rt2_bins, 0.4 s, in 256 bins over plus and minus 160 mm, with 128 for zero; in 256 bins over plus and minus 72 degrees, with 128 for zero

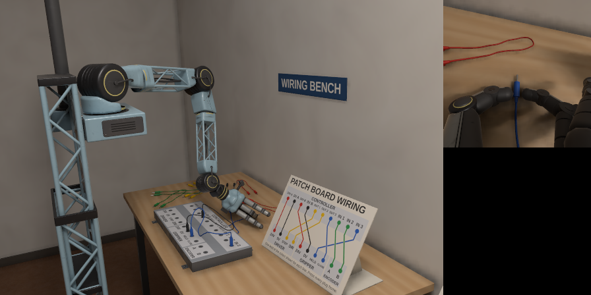R 660 26 9, 73 -12 -67, -3 -99 15, 16, tips 0 -20 157, 30 125 157, 0 19 160, -30 123 159. Base. Camera -149 -1488 765, 39 89 -24, 91 -41 -5

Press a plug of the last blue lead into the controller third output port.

0 128 128 130 128 128 128 228 128 128 128 128 128 128 128 128 128 128 128 128 128 128 128
